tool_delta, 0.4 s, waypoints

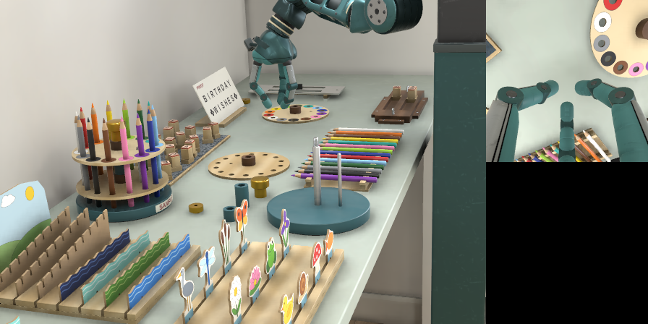R 52 444 1787, 1 100 2, 99 -2 14, 26, tips 0 -21 153, 18 10 152, -18 10 152. Base. Camera 515, -2 31 95, 100 6 0

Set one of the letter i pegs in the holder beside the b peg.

R448340503502499448501t500500500i500500500m500500500 B500500500
